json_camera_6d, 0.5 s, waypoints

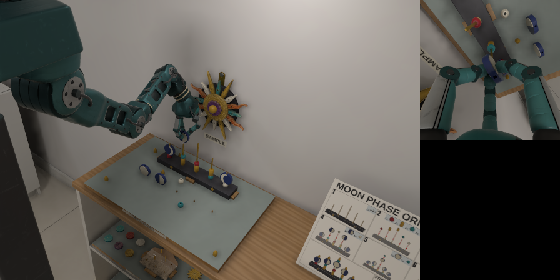R -96 -25 1327, -8 81 58, -99 -11 2, 9, tips 0 -10 149, 16 9 152, -8 5 149. Base. Camera 952, 8 -81 -58
{"arm": {"position": [-0.096, -0.025, 1.327], "rotation": [-0.079, 0.576, -0.814, -0.994, -0.110, 0.018], "gripper": 0.009, "thumb": [0.000, -0.010, 0.149], "index": [0.016, 0.009, 0.152], "middle": [-0.008, 0.005, 0.149]}, "base": [0.000, 0.000, 0.000]}

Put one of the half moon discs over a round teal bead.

{"arm": {"position": [-0.097, -0.020, 1.331], "rotation": [-0.107, 0.575, -0.811, -0.992, -0.119, 0.047], "gripper": 0.000, "thumb": [0.000, -0.003, 0.145], "index": [-0.003, -0.002, 0.141], "middle": [0.003, -0.002, 0.141]}, "base": [0.000, 0.000, 0.001]}
